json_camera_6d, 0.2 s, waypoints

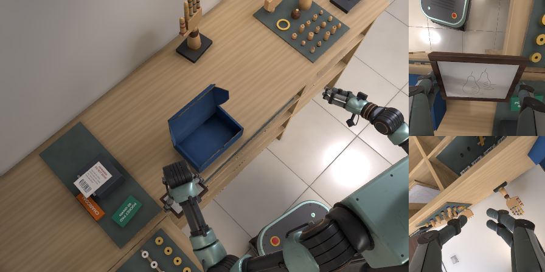R 467 -164 1416, -59 -49 64, -79 20 -58, 34, tips 0 -26 146, 12 25 147, -12 25 147. L -72 196 1313, 2 38 93, -71 65 -25, 126, tips 0 77 144, 12 -76 145, -12 -75 145. Base. Camera 1402, -1 -37 -93
{"right": {"position": [0.467, -0.164, 1.416], "rotation": [-0.162, 0.848, 0.505, -0.790, 0.195, -0.581], "gripper": 0.034, "thumb": [0.000, -0.026, 0.146], "index": [0.012, 0.025, 0.147], "middle": [-0.012, 0.025, 0.147]}, "left": {"position": [-0.072, 0.196, 1.313], "rotation": [0.700, 0.657, -0.279, -0.714, 0.654, -0.251], "gripper": 0.126, "thumb": [0.000, 0.077, 0.144], "index": [0.012, -0.076, 0.145], "middle": [-0.012, -0.075, 0.145]}, "base": [0.000, 0.000, 0.000]}

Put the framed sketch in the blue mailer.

{"right": {"position": [0.467, -0.163, 1.415], "rotation": [-0.162, 0.847, 0.506, -0.790, 0.196, -0.581], "gripper": 0.034, "thumb": [0.000, -0.026, 0.146], "index": [0.012, 0.026, 0.147], "middle": [-0.012, 0.026, 0.147]}, "left": {"position": [-0.083, 0.184, 1.322], "rotation": [0.792, 0.570, -0.218, -0.611, 0.740, -0.283], "gripper": 0.121, "thumb": [0.000, 0.058, 0.150], "index": [0.012, -0.061, 0.150], "middle": [-0.012, -0.061, 0.150]}, "base": [0.000, 0.000, 0.000]}
